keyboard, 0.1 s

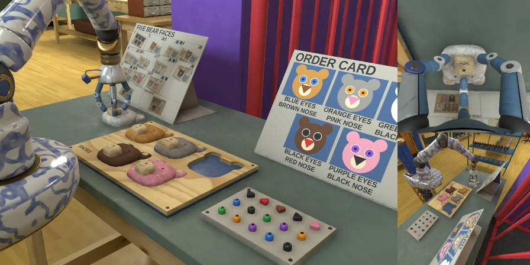R -272 444 1269, 0 100 0, -22 0 98, 57, tips 0 -37 147, 32 18 146, -32 18 146. Base. Camera 488, 0 38 92, 100 0 0

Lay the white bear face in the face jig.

> x2 thumb 0 3 0 index -3 -1 0 middle 2 -1 0
